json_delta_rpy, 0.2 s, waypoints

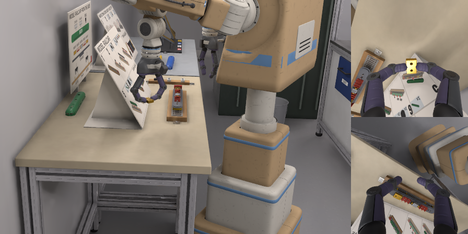R 267 -119 110, 0 0 -100, -87 50 0, 33, tips 0 -25 146, 0 25 146. L 277 277 93, 1 1 -100, 39 92 1, 16, tips 0 21 130, 0 -12 130. Base. Camera -473 1439 548, 46 -82 -34, -86 -50 4

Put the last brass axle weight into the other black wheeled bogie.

{"right": {"position": {"x": 0.0, "y": 0.0, "z": -0.1}, "rotation": {"roll": 0.2, "pitch": 0.0, "yaw": 0.0}, "thumb": {"thumb_x": 0.0, "thumb_y": -0.8, "thumb_z": 0.0}, "index": {"index_x": 0.0, "index_y": -0.2, "index_z": 0.0}}, "left": {"position": {"x": -3.6, "y": -61.4, "z": -7.0}, "rotation": {"roll": -0.6, "pitch": 0.3, "yaw": -12.1}, "grip": 0.01, "thumb": {"thumb_x": 0.0, "thumb_y": -4.4, "thumb_z": -1.7}, "index": {"index_x": 0.0, "index_y": 7.1, "index_z": -3.4}}, "base": {"forward": 0.0, "left": 0.2, "turn_left": 0.0}}
